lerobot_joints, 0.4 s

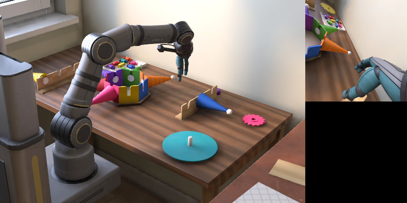R joints -4 22 -23 77 33 62 -53, 558 -47 116, -8 -5 -100, 89 45 -9, 62, tips 13 2 105, 18 77 105, 3 76 105. Torso joints 307. Base. Camera -733 -1004 844, 67 57 -46, 65 -76 1
{"j1.pos": -4.0, "j2.pos": 22.0, "j3.pos": -22.7, "j4.pos": 76.9, "j5.pos": 33.1, "j6.pos": 61.6, "j7.pos": -53.0, "grip.pos": 77, "thumb_x.pos": 12.6, "thumb_y.pos": 2.0, "thumb_z.pos": 104.8, "index_x.pos": 18.0, "index_y.pos": 77.0, "index_z.pos": 105.5, "middle_x.pos": 3.0, "middle_y.pos": 76.4, "middle_z.pos": 105.1, "t1.pos": 306.6, "forward.pos": 0.0, "left.pos": 0.0, "turn_left.pos": 0.0}

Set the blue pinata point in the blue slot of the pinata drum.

{"j1.pos": 0.9, "j2.pos": 21.3, "j3.pos": -28.3, "j4.pos": 81.8, "j5.pos": 34.6, "j6.pos": 49.5, "j7.pos": -42.7, "grip.pos": 77, "thumb_x.pos": 12.4, "thumb_y.pos": 1.9, "thumb_z.pos": 104.7, "index_x.pos": 18.0, "index_y.pos": 77.0, "index_z.pos": 105.5, "middle_x.pos": 3.1, "middle_y.pos": 76.1, "middle_z.pos": 105.3, "t1.pos": 306.5, "forward.pos": 0.0, "left.pos": -0.2, "turn_left.pos": 0.0}
